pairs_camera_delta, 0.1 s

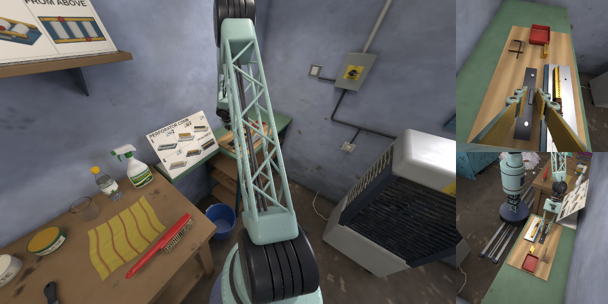R 88 -134 1210, 34 39 86, 76 43 -49, 27. Base. Camera 1600, 0 -76 -65

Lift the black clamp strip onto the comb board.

position x=+5 y=-23 z=-31 rotation rx=-0.2 ry=+0.0 rz=+0.1 grip=+3 | base forward=+0 left=+0 turn_left=+0.0
